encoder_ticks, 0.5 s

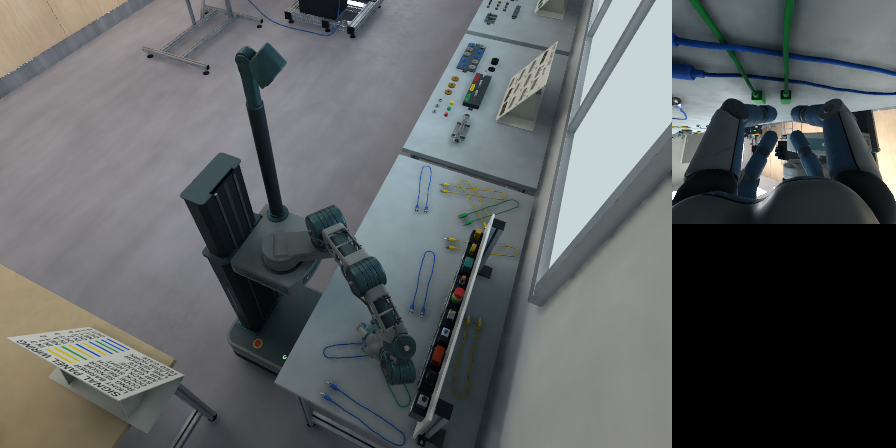R joints -33 68 70 54 23 108 119, 454 -92 54, -55 55 -63, -82 -19 55, 32, tips 0 -26 157, 26 0 157, 0 25 157, -26 0 157. Torso joints 580. Base. Camera 589 -611 1385, -27 53 -81, 90 44 -1
1678,2827,2845,2662,2310,3275,3396,32,0,-26,157,26,0,157,0,25,157,-26,0,157,580,0,0,2048

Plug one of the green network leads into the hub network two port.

1711,2792,2910,2629,2319,3280,3384,33,0,-26,157,26,0,157,0,26,157,-26,0,157,580,0,0,2048
